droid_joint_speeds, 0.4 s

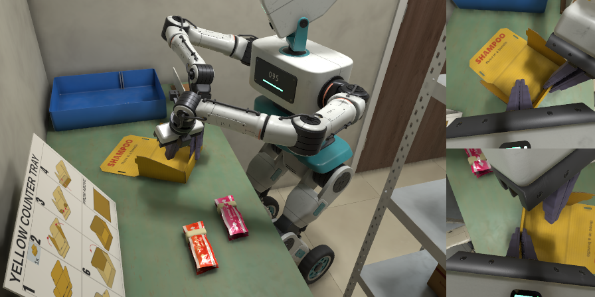R joints 110 22 -102 106 95 -68 41, 456 2 35, 23 20 -95, 68 -74 1, 6. L joints 97 22 -89 75 113 -73 -39, 538 -12 60, 0 -47 -88, -100 1 -1, 0. Torso joints 197. Base. Camera 950 835 748, -48 -66 -58, -82 57 3

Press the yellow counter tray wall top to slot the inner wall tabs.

[0.02, -0.01, -0.04, 0.00, 0.01, 0.04, 0.00, 0.95, 0.03, 0.43, -0.01, 0.45, 0.09, -0.05, -0.17, 1.00, -0.001, 0.000, 0.000, 0.000]
